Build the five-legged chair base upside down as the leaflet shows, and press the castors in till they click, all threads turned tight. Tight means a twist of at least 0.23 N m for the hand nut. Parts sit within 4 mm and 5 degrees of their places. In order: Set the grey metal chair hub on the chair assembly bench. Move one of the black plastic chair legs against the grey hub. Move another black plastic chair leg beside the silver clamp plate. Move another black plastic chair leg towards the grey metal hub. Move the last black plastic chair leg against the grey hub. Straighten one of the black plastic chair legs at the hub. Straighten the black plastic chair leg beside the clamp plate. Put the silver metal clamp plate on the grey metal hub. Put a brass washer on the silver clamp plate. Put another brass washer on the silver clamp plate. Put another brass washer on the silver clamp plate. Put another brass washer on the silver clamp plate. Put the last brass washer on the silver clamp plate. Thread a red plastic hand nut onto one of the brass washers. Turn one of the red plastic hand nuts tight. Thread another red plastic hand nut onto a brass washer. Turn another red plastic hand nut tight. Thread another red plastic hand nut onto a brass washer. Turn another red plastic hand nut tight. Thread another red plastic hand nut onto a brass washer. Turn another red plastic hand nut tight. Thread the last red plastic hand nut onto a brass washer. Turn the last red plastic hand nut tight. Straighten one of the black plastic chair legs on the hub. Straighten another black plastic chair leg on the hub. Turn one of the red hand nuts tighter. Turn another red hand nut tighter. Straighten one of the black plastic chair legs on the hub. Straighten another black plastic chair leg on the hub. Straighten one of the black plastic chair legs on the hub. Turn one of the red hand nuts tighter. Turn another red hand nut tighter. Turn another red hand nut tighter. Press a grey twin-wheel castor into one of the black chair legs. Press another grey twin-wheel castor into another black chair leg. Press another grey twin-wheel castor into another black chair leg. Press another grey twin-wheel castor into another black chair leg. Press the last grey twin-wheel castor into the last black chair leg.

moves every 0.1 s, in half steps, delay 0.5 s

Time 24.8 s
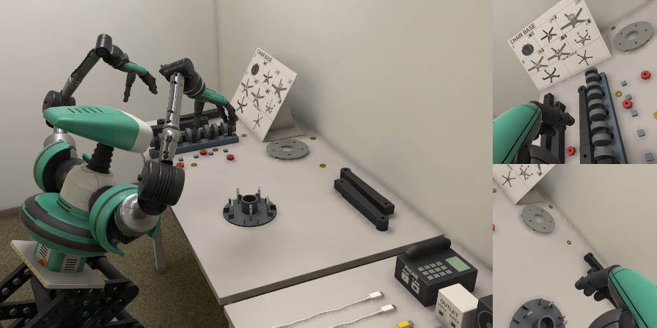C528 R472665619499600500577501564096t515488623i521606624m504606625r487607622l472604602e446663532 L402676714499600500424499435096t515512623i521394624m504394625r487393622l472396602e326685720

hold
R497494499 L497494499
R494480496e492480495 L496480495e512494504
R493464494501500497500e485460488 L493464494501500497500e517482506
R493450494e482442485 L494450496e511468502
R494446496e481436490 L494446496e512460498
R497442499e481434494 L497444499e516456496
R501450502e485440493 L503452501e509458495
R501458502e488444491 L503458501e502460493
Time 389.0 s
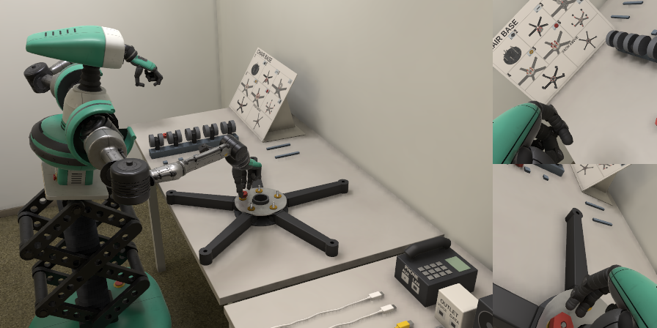C528 R493724625500600499525501597036t515521624i523571625m506572625r490540566l479539560e427668548 L395697795501600500401501489021t517478607i517428608m507456575r491460566l478461560e297673764

R499504503499380503500e560482587
R499506503499382503500
R501506502496382501500
R499508503496386500500e524488553
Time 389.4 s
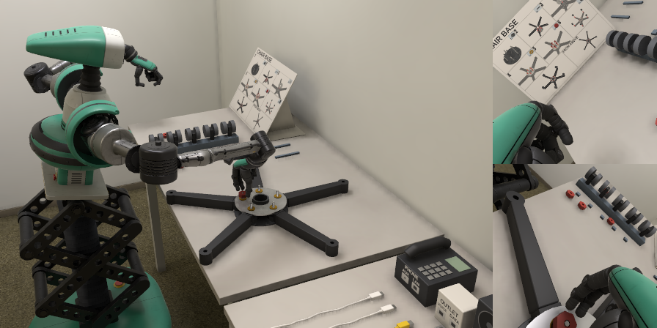C528 R493724625500600500454500589036t515521624i523572625m506572625r490540566l479539560e443662560 L395697795500600501401501489021t517478607i517428608m507456575r491460566l478461560e297673764

R499504503498424501500
R500500500498470501500
hold
hold
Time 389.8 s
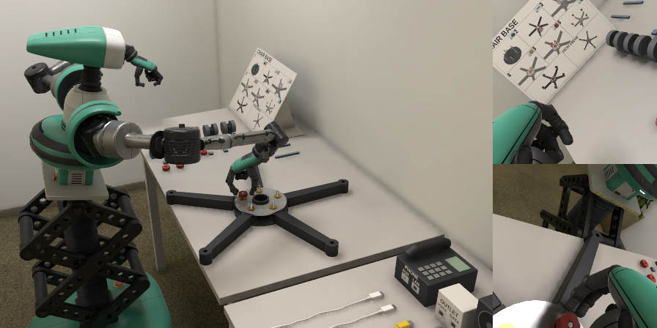C528 R493725626500600501401500512036t515521624i523572625m506572625r490540566l479539560e456659577 L395697796500600501401501489021t517478607i517428608m507456575r491460566l478461560e297673764

R498500501500500500500t500502500i500499500m500498500
Rt500507500i500493500m500495500
Rt500510500i500490500m500495500
R499498498500504500500t500504500i500496500m500495500
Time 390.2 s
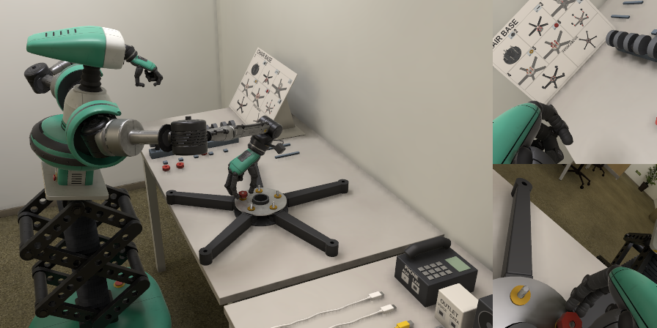C528 R493726626500600500409500458036t515521624i523572625m506572625r490540566l479539560e459658584 L395697796500600500401501489021t517478607i517428608m507456575r491460566l478461560e297673764

R499500498500528500500t500498500i500501500m500495500
R500500500500558500500t501505499i500497499m500498499l500500499
R500500500500588500500t502516496i499492498m500495497r500501498l501501498e482508464
R500500500502608499500t503524493i499488497m499491496r500500497l501500497
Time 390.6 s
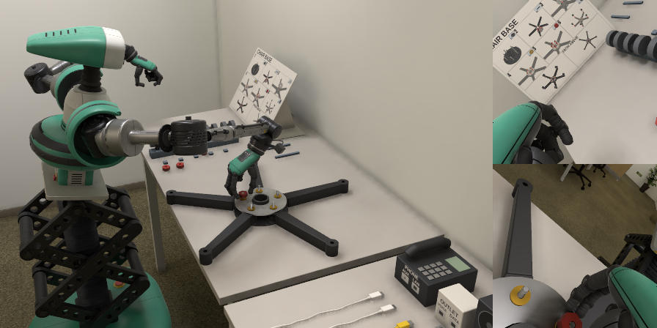C528 R493726626500600500410500457031t515524624i523569625m506569625r490540566l479539560e459658584 L395697795500600500401501489021t517478607i517428608m507456575r491460566l478461560e297673764

R499498498502618499500t504526491i498487496m499490496r500500497l501500497e463506433
R499498498503620501500i498486496m499489496r500500497
R500496500502620499500m500489496r500500497l501500497
R500496500502620499500r500500497
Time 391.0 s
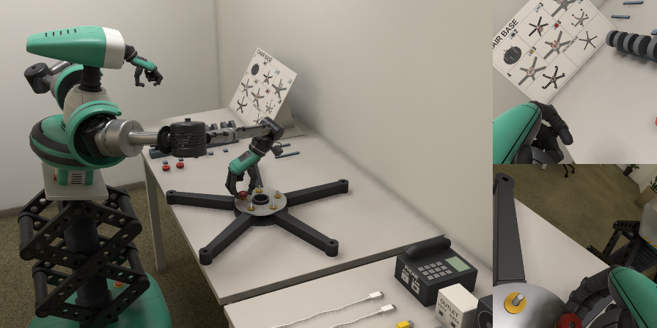C528 R492726626500600499403500477025t514526624i524566625m506566626r490540566l479539560e458659582 L395697796501600500401501489021t517478607i517428608m507456575r491460566l478461560e297673764

R500496500504620499500r500500497l500500498
R500494500503618497500
R500494500503614497500r499501498l500501498
R500494500503608497500
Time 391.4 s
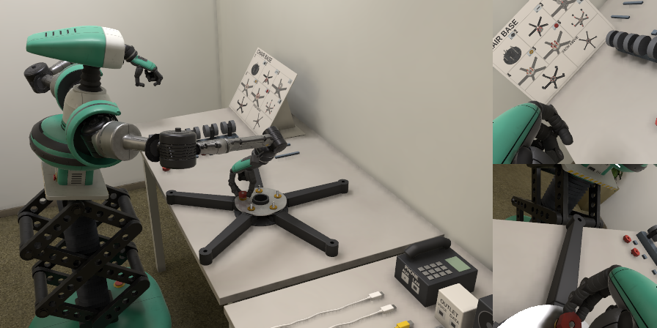C528 R493727626500600499416500555021t514529624i524565625m506565625r490540562l479539556e451660569 L395697795501600500401501489021t517478607i517428608m507456575r491460566l478461560e297673764

R501492502504600499500
R501492502504594499500r500501499l500501499
R501492502502592499500e471514490
R501492504501592497500e490508497
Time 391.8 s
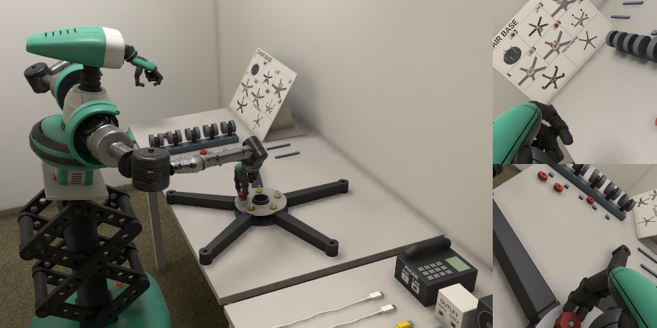C528 R493727626499600499477501597021t514529624i524565625m506565625r491540559l479539554e435666553 L395697795501600500401501489021t517478607i517428608m507456575r491460566l478461560e297673764

R501492504501592497500r500501499l500501499
R501492504502596499500
R501494504502602499500
R503494503502608499500e586456547
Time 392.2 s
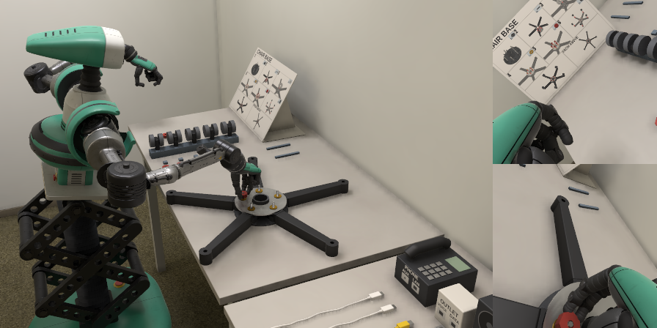C528 R492727625499600500557501582021t515529624i524565626m506564625r490541557l479540552e422671545 L395697795500600500401501489021t517478607i517428608m507456575r491460566l478461560e297673764

R503494503500614500500
R503496501499618503500
R503496501499620503500t506524492m500491497r499501499e595460597
R503496501499620503500 Le500498500
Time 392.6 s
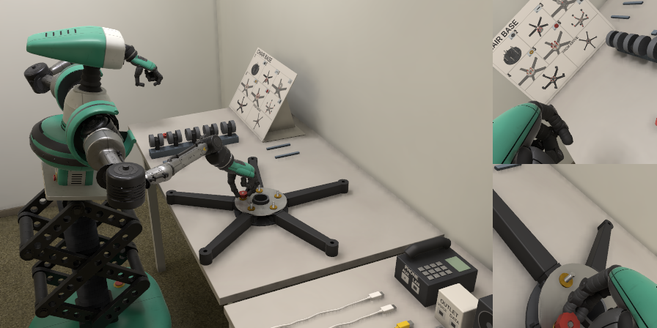C528 R492727626499600500593500537021t515529624i524565626m506564625r490542556l478541551e423671546 L395697795501600501401501489021t517478607i517428608m507456575r491460566l478461560e297673764

R503498501499620503500
R503498501499606503500
R500498500497572503500
R500498500497542503500
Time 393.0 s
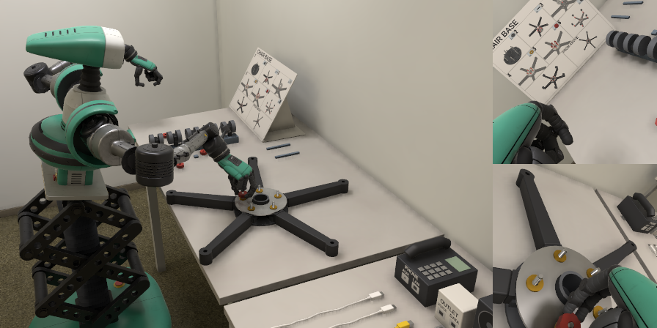C528 R492727626500600502591501459021t513529624i524564625m506564625r490542556l478542551e442662559 L395697795501600501401501489021t517478607i517428608m507456575r491460566l478461560e297673764

R499498498499528503500t506523492i498488496m499491496
R499498498499526503500e507496512
R500498500499524503500e506486517 Le500500500
R502498499499524503500t505525491i497487495e503482514
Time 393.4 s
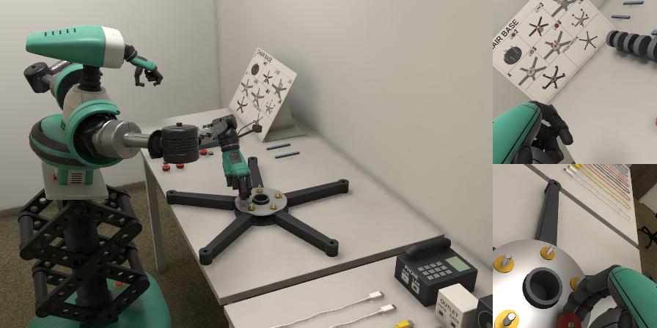C528 R492727626501600501529501404021t513528624i524564625m506565625r489543556l478542551e455658576 L395697796501600500401501489021t517478607i517428608m507456575r491460566l478461560e297672764

R501498497501526502500t505526491i497486495
R496502501501524502500e505478519
R496502501499524503500e501436538 Le503510501
R499500498499516503500t504523492i499486496m500493497e496432536
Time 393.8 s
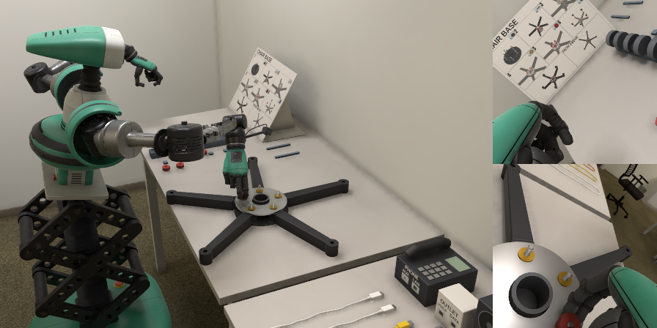C528 R492727626501600500496500400021t515528624i524564625m506564625r489543556l478542551e457659579 L395697795501600501401501489021t517478607i517428608m507456575r491460566l478461560e297673764

R500498496499508503500i498485495m500493497 Le500496500
Rt502521493i498486496m500493498
Rt502524491i498485495m500492497
Rt502517495i499489497m500495498
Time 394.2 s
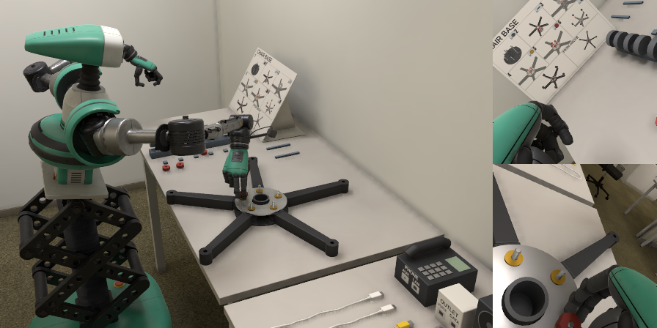C528 R492727626501600500478501402021t516529624i523565625m506564625r489543556l478542551e458655583 L395697795501600501401501489021t517478607i517428608m507456575r491460566l478461560e297672764

R499500498t501507498i500496499m500498499
Rt501500500i500501500m500501500
Rt500499500i500502500m500502500
Rt500499500i499502500m500502500
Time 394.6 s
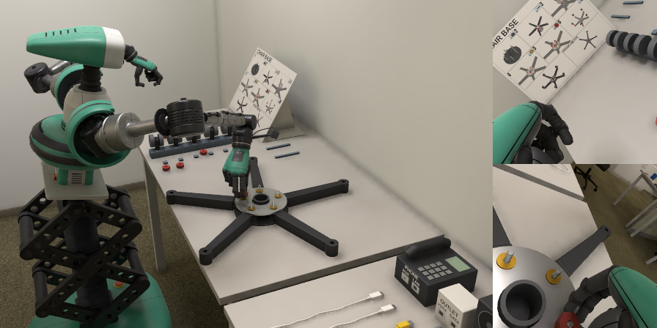C528 R492727626501600500471500404021t516529624i523565625m506564625r489543556l478542551e457646587 L395697796501600500401501489021t517478607i517428608m507456575r491460566l478461560e297672764

Rt500499500i499503500m500503500
Rt500496500i500505500m500505500r500500501l500500501
Rt499495500m500505500r500499504l500498504
Rr501497505l501497504
Rt499499500r500498506l500499504
R500498500500496500500r500500504l501500502
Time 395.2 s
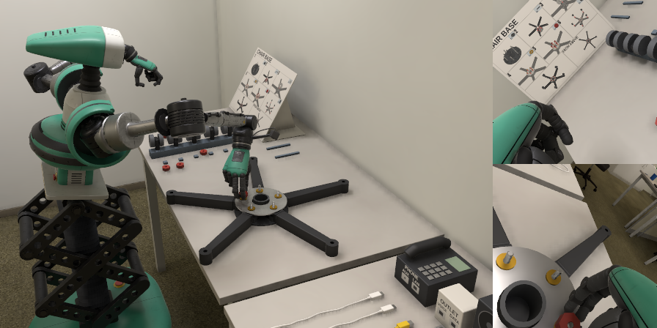C528 R492727626500600500471500404027t516525624i523567626m506566625r489543556l478542551e457646587 L395697795501600500401501489021t517478607i517428608m507456575r491460566l478461560e297672764

R502496499500474500500m501501501r500500504l501500502
R504492500499446498500r500500502
R504490500499414498500r500500502l500500502
R503490501502392499500r500500502l500500502e473520431
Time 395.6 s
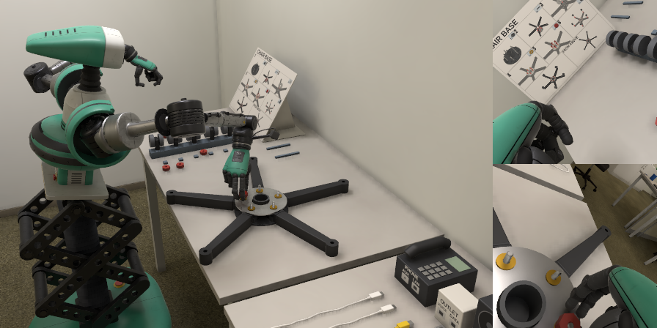C528 R492727626500600500471500404036t516521624i524572626m506571625r490540560l478539554e457646587 L395697795501600500401501489021t517478607i517428608m507456575r491460566l478461560e297672764

R500490500500382500500e462542408
R499492498499382498500l500500501e449570391
R500490500500382496500e433580386
R501490497500382496500
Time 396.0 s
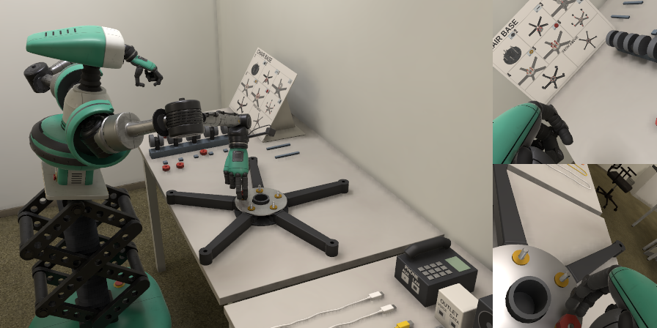C528 R493726626500600499498499400036t515521624i524572626m506572626r490540564l479539557e456645586 L395697795500600500401501489021t517478607i517428608m507456575r491460566l478461560e297672764

R499494498499382496500l501500501
R499494498499384496500
R499496498499392498500
R501498497499400498500
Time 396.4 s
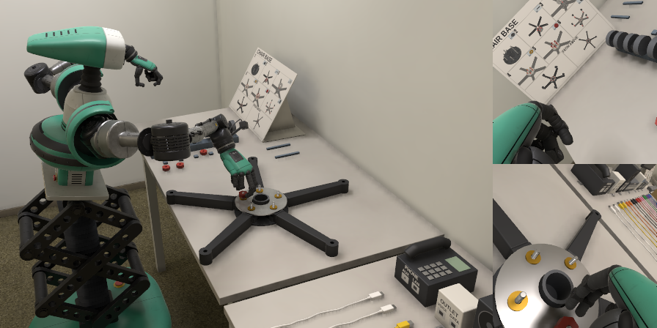C528 R493725626499600500574501432036t515521624i524572626m507572626r490540566l478539559e449653568 L395697795501600500401501489021t517478607i517428608m507456575r491460566l478461560e297673764

R501500497500404500500
R501500497500406500500
R502498499503408501500
R502500499503408501500
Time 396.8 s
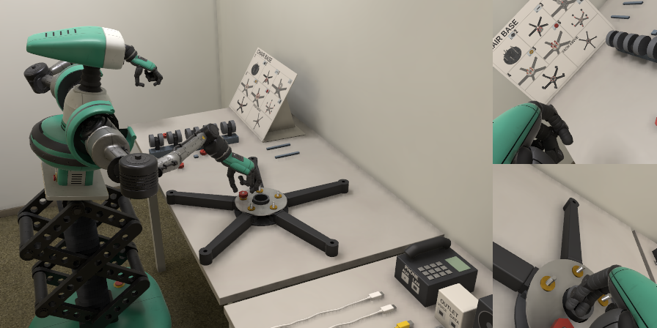C528 R493724626499600500600501501036t515521624i524572626m507572626r490540566l479539560e430667549 L395697795501600500401501489021t517478607i517428608m507456575r491460566l478461560e297673764

R502502499501406502500
R502502499501402502500
R501502502501394502500
R501502502499384503500e584460561
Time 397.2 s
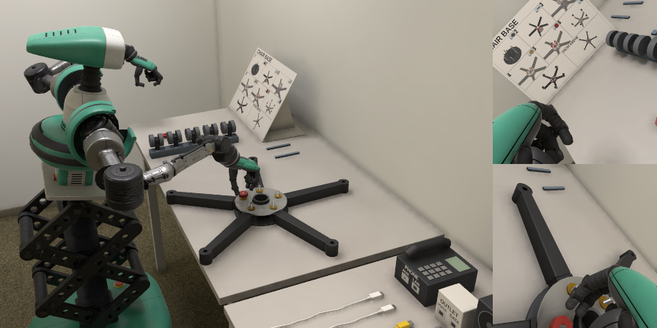C528 R493724626500600499569501572036t515521624i524572626m507572626r490540566l479539560e421672545 L395697795501600500401501489021t517478607i517428608m507456575r491460566l478461560e297673764

R499502503499380503500
R499502503499380503500
R499506503499380503500e577480589
R501504502499380503500
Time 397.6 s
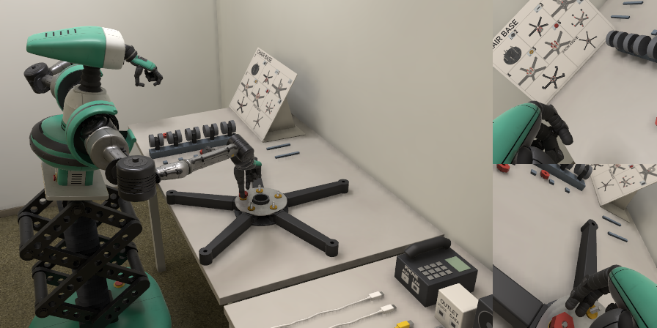C528 R493724626500600500506500600036t515521624i524572626m507572626r490540566l479539560e429668549 L395697795501600500401501489021t517478607i517428608m507456575r491460566l478461560e297673764

R501502502499380503500e554486584
R499506503496380501500
R499508503496380501500e530484566
R498506501496394501500e521482550
